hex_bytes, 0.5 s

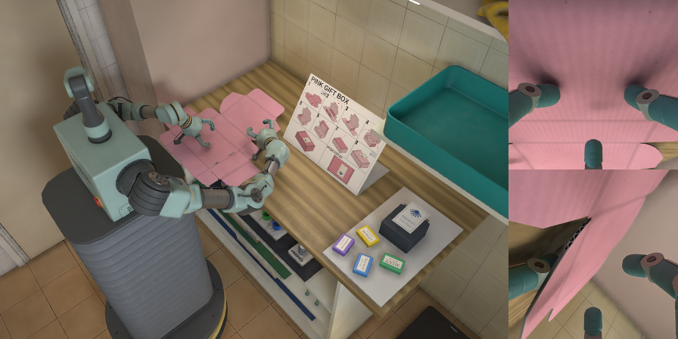R -40 1336 1372, -30 36 89, -31 -91 26, 61, tips 0 -40 146, 33 19 146, -33 19 146. L -272 1364 1377, 39 86 32, -88 25 40, 64, tips 0 39 146, 35 -21 146, -35 -20 147. Base. Camera 2191, -4 76 65, 100 5 0

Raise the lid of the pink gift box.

9689B07C36068904FF95C80081D8058008008008008008008097FE7E888A7217FA89B8008107FE80780D803800800800800800800
